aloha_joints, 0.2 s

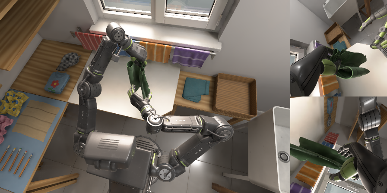R joints 121 39 -68 134 72 -70 -3, 373 -21 1195, 91 0 -42, 0 100 1, 75, tips 15 2 125, 21 92 125, 4 92 125, -13 92 122, -28 94 107. L joints 125 4 -76 32 115 -106 -43, 507 33 1244, 7 19 -98, -9 98 18, 0, tips 24 -61 113, 21 -73 125, 5 -39 121, -13 -52 122, -27 -53 109. Torso joints 331. Base. Camera 80 -161 1887, 36 16 -92, 24 -97 -7
[2.183, 0.061, -1.321, 0.561, 2.010, -1.845, -0.754, 0.00, 0.024, -0.061, 0.113, 0.021, -0.073, 0.125, 0.005, -0.039, 0.121, -0.013, -0.052, 0.122, -0.027, -0.053, 0.109, 2.105, 0.686, -1.181, 2.345, 1.254, -1.220, -0.053, 0.78, 0.015, 0.002, 0.125, 0.021, 0.092, 0.125, 0.004, 0.092, 0.125, -0.013, 0.092, 0.122, -0.028, 0.094, 0.107, 0.331, 0.000, 0.000, 0.000]

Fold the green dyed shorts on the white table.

[2.184, 0.060, -1.321, 0.559, 2.010, -1.846, -0.754, 0.00, 0.020, -0.073, 0.105, 0.020, -0.057, 0.120, 0.006, -0.034, 0.118, -0.013, -0.052, 0.122, -0.027, -0.053, 0.109, 2.105, 0.686, -1.181, 2.346, 1.254, -1.220, -0.052, 0.78, 0.015, 0.002, 0.124, 0.021, 0.091, 0.125, 0.004, 0.092, 0.125, -0.012, 0.092, 0.122, -0.028, 0.094, 0.107, 0.331, 0.000, 0.000, 0.000]
